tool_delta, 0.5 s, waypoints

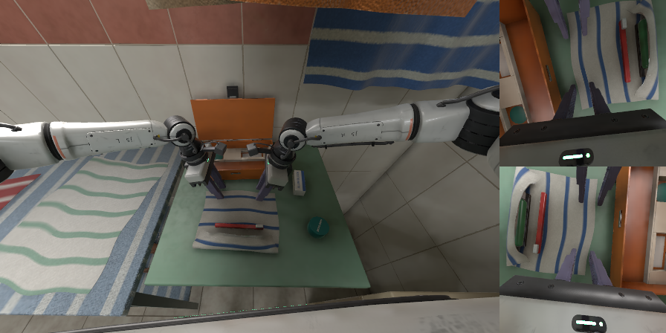R 36 492 312, -26 97 0, 5 1 100, 33. L -102 493 320, 26 97 -3, -5 -1 -100, 33. Base. Head -4 49. Camera 517, 0 75 66, 100 0 0

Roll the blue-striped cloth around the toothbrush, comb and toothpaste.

R497500512499500500500 L497500512501500500500 B501500500
